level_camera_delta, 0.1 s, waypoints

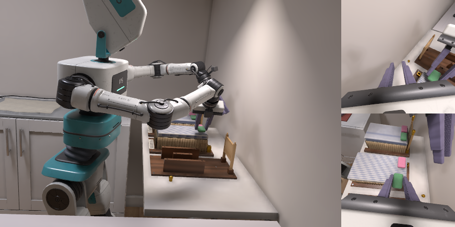R 184 430 1355, -4 82 57, 100 1 7, 35. L 297 369 1439, 55 71 -44, -62 0 -78, 28. Base. Camera 1473, 3 27 96, 100 -10 0

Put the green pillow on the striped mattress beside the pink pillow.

R510516528499496499494 L500500500500500500500 B500500500
